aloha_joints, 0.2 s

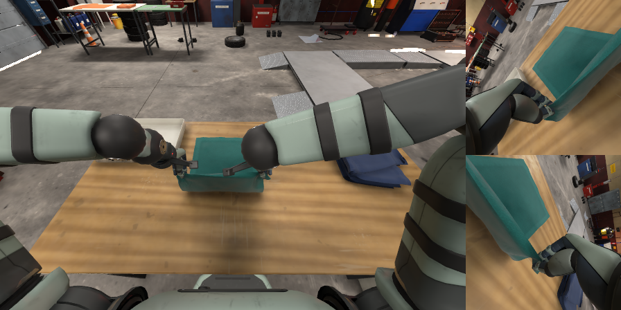R joints 146 8 59 124 66 -14 12, 405 -92 958, -18 -25 -95, 98 -5 -17, 0, tips 12 32 105, 18 43 106, 2 43 107, -10 38 102. L joints 144 36 58 133 65 -6 2, 408 155 959, -17 -1 -98, -98 -1 17, 0, tips 12 -31 105, 18 -43 106, 2 -39 106, -11 -39 102. Torso joints 649. Base. Head 0 50. Camera 130 1 1378, 64 0 -77, 0 -100 0
[2.521, 0.635, 1.011, 2.315, 1.127, -0.110, 0.040, 0.00, 0.012, -0.031, 0.105, 0.018, -0.043, 0.106, 0.002, -0.039, 0.106, -0.011, -0.039, 0.102, 2.551, 0.146, 1.032, 2.160, 1.150, -0.252, 0.202, 0.00, 0.012, 0.032, 0.105, 0.018, 0.043, 0.106, 0.002, 0.043, 0.107, -0.010, 0.038, 0.102, 0.649, 0.000, 0.000, 0.000, -0.002, 0.871]

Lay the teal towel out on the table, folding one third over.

[2.450, 0.607, 0.975, 2.219, 1.100, -0.113, -0.033, 0.00, 0.016, -0.057, 0.093, 0.016, -0.026, 0.098, 0.004, -0.031, 0.100, -0.011, -0.039, 0.102, 2.482, 0.140, 0.979, 2.075, 1.121, -0.246, 0.136, 0.00, 0.016, 0.060, 0.091, 0.015, 0.026, 0.098, 0.004, 0.032, 0.101, -0.010, 0.038, 0.102, 0.649, 0.000, 0.000, 0.000, -0.004, 0.869]
